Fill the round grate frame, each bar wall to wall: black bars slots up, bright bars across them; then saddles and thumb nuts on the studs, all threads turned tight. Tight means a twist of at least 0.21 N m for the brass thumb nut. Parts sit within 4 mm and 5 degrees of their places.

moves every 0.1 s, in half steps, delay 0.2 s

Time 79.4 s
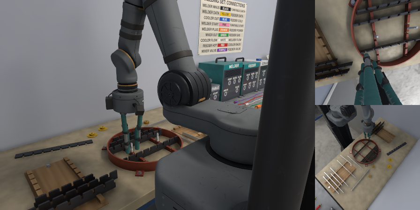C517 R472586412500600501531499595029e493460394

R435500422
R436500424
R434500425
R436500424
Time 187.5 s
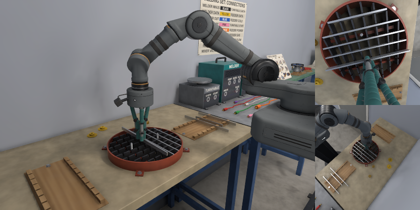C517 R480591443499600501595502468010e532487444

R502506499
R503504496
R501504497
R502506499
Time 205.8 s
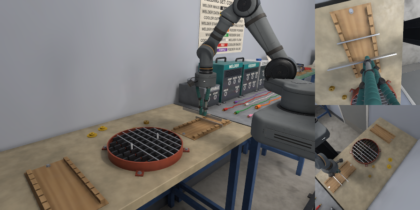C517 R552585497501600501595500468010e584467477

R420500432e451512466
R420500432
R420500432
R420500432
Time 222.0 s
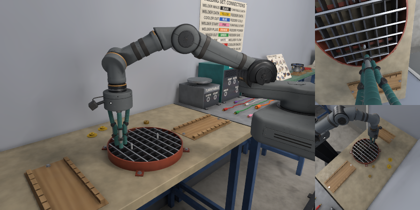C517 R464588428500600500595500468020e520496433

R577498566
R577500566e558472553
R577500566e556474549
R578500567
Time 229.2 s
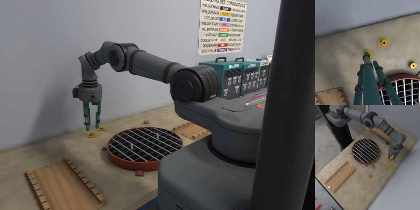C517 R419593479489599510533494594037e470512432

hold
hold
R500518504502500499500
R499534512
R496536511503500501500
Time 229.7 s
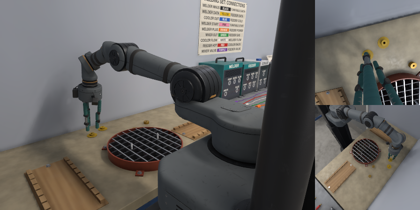C517 R419593479489599511533493594037e470512432

R497528508
R499516503
R499504503500500500500
hold
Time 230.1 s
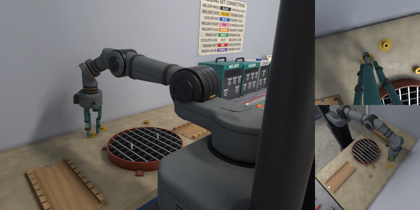C517 R418601481489599512533492594037e469517433

hold
hold
R500504500
R500508500
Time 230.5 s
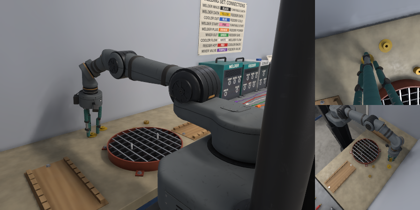C517 R418601481489599512533492594037e469518433

R499510498
R499508498
R500504500
hold
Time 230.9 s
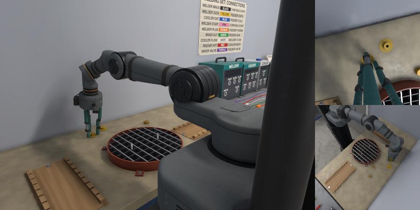C517 R418602481489599512533492594037e469519433

R500500500
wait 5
R500500500500500500463
hold
R501500502
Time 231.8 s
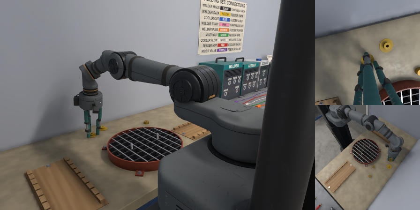C517 R418602481489599512533492594037e469519433

hold
hold
hold
hold
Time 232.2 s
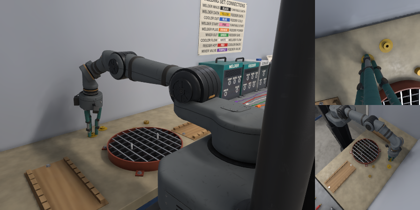C517 R418602481489599512533492594024e469519433

hold
R500480500
R500454500
R506428493
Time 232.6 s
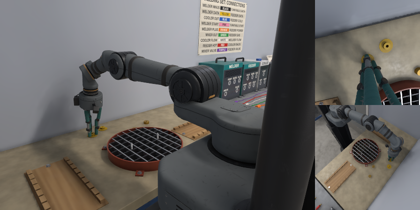C517 R418602481489599512533492594023e469519433

R516420486
R535444471
R551476458
R560492448
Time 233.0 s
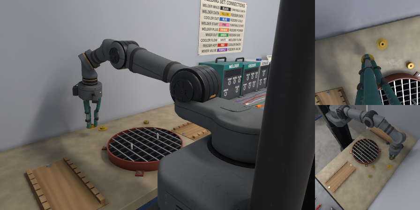C517 R419589480489599512533492594023e471508432

R569496439
R577498433
R579500432
R579502432
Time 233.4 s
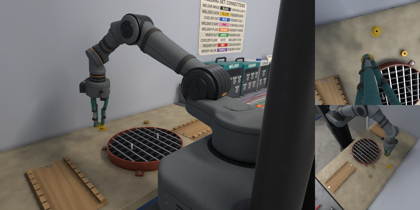C517 R432585469488598513533491594023e483488426

R579502432
R579500432e556462469
R579500432
R576500436
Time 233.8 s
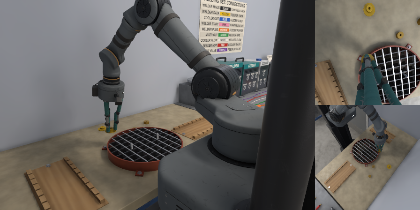C517 R449585454488598513533491594023e496476419

R569502439
R558506449
R541510465
R524510480
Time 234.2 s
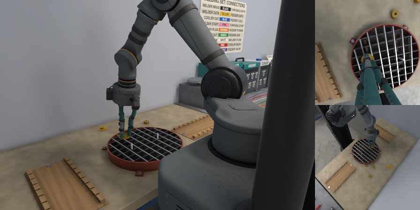C517 R466585440488598513533492594023e507468411

R509508491
hold
R500500500
hold
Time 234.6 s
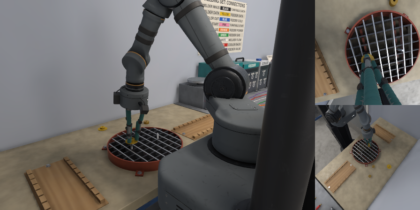C517 R472587435489599512533492594023e510467409

hold
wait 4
R499504503
R497508504
R497508504
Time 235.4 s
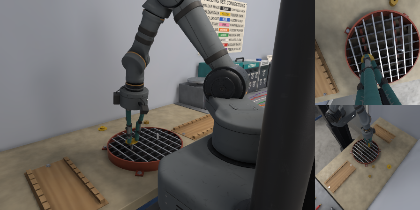C517 R472587435489599512533492594023e510467410

R498508501
R502510499
R502510499
R500510500
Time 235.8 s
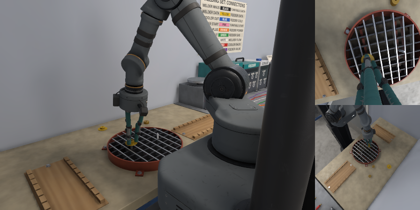C517 R471589435490599512533492594023e508468411

R500510500
R500508500
R500508500
R500510500
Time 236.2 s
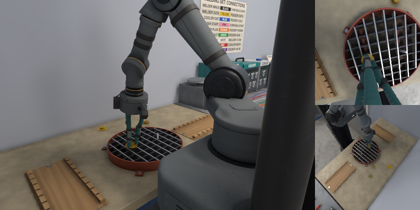C517 R471592435489599512533492594023e507469411

R500510500
R500508500
R500500500
hold
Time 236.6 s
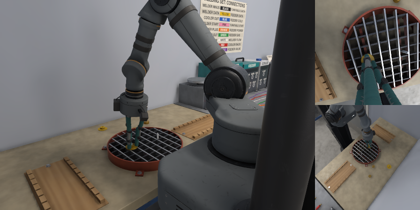C517 R471594435489599512533492594023e506470412

hold
hold
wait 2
R500500500500500500513
hold
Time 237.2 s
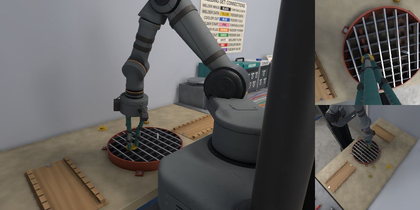C517 R471594435489599512533492594023e506470412

hold
hold
hold
hold
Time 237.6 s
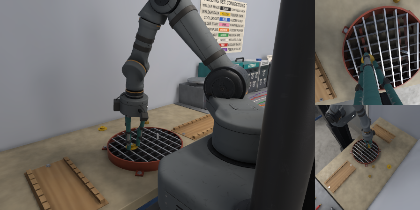C517 R471594435489599512533492594036e506470412

R497480504
R491462513
R474464539501500502500
R456476562504500503500
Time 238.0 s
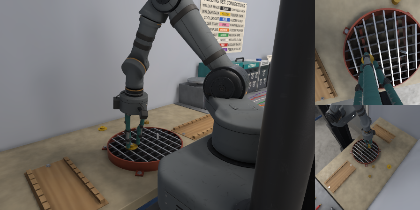C517 R471590436489599512533492594036e507469412

R445490576
R443498582505500502500
R443500582
R443498582506500504500
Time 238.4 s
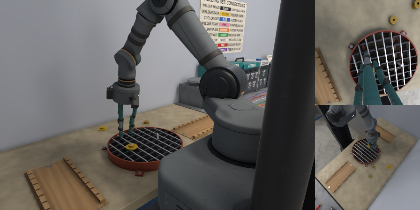C517 R461586450488598513533492594036e505471416

R443500582506500504500
R443502582506500504500
R441500583506500504500
R443500582506500504500
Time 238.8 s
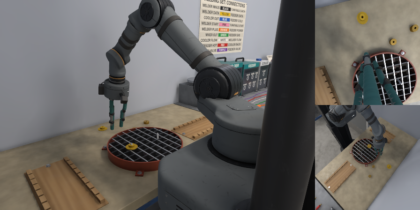C517 R450586465487598515533490594036e497479424

R443500582506500504500
R443502582508500503500
R448516573508500503500
R457528560
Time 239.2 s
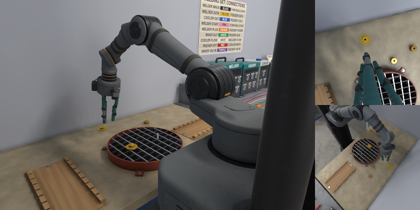C517 R436586486485597518533488594036e488491433

R472534540
R485530520504500503500
R493518510
hold
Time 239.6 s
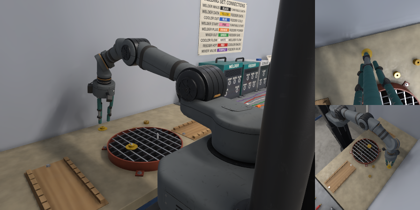C517 R428592496484597520533486593036e479508438

hold
hold
hold
hold
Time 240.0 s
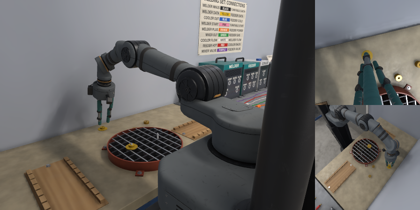C517 R428593497483596521533485593036e479510439

hold
R495516504
R493532510
R492536511
R492528511503500501500
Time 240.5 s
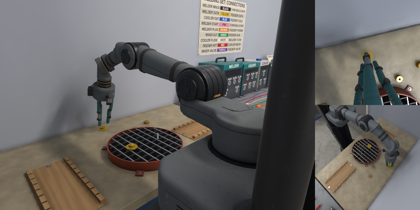C517 R427595498483596521533485593036e479512439

R495514504
R499504503
hold
hold
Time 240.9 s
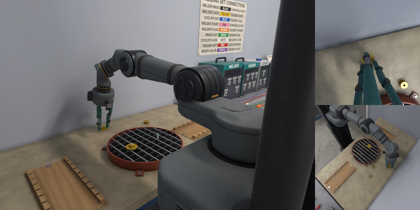C517 R426600499483596522533485593036e477518440

hold
R500502500
R500506500
R500508500
R500508500
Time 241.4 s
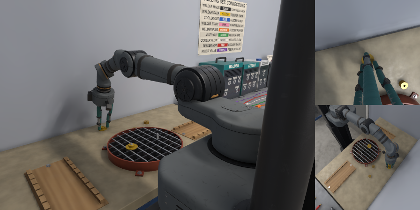C517 R426601499483596522533485593036e477518440

R500506500
R500500500
hold
hold
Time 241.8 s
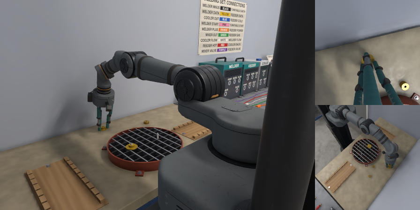C517 R426602499483596522533485593036e477519440

hold
hold
hold
R500500500500500500464
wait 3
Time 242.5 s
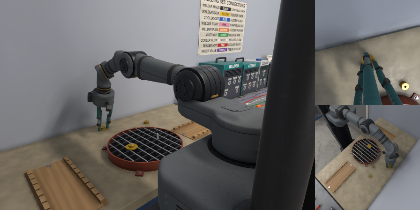C517 R426602499483596522533485593036e477519440

hold
hold
hold
hold
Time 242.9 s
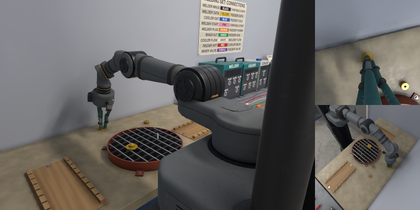C517 R426602499483596522533485593010e477519440

hold
hold
R500500500500500500535
hold
